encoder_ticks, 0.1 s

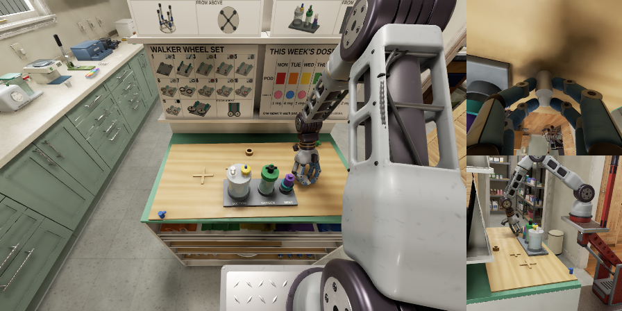R joints 10 52 104 -15 48 74, 636 -124 42, -41 -13 -90, 31 -95 -1, 20, tips 19 -17 146, 18 18 147, -18 16 146, -18 -16 146. Torso joints 546. Base. Head 0 47. Camera 206 190 657, 68 0 -73, 0 -100 0
2158,2640,3230,1875,2593,2896,20,19,-17,146,18,18,147,-18,16,146,-18,-16,146,546,0,0,2048,2049,2584

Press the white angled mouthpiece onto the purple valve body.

2158,2634,3232,1876,2597,2894,3,18,6,136,18,-14,130,-18,-14,130,-18,14,130,546,0,0,2048,2049,2584
